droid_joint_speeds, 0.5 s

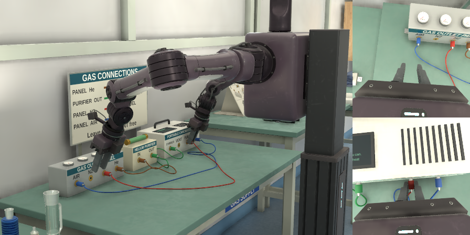R joints 89 56 -120 75 -37 -2 -68, 615 -407 788, 41 0 -91, 0 -100 0, 14. L joints 96 77 -112 108 -51 -16 -64, 513 367 865, 43 -1 -90, -1 -100 0, 31. Torso joints 701. Base. Camera -528 1593 1307, 51 -84 -17, -85 -52 0

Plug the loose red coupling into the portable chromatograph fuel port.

[0.01, 0.03, 0.00, 0.05, -0.01, -0.03, 0.00, 0.71, 0.00, 0.02, 0.00, 0.02, 0.00, -0.01, 0.00, 0.72, 0.000, 0.001, 0.000, 0.002]
